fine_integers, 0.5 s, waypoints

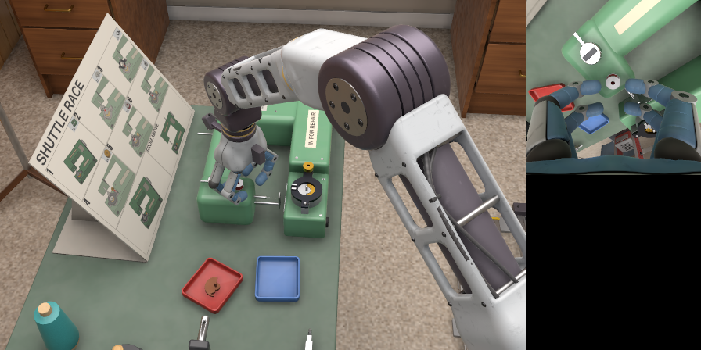R 719 -483 93, 1 -1 -100, -58 -82 0, 29, tips 18 -23 131, 18 23 131, -18 22 131, -18 -22 130. Base. Camera 550 275 999, 11 -65 -75, -99 -12 -4
71895,-48345,9323,29884,-9490,117,2930,1808,-2258,13052,1842,2272,13051,-1842,2241,13085,-1842,-2233,13045,0,0,0

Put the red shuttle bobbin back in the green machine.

71898,-48318,8068,29883,-9488,121,1952,1807,-1957,12948,1842,1717,12952,-1842,1686,12986,-1842,-1680,12946,-1,4,0
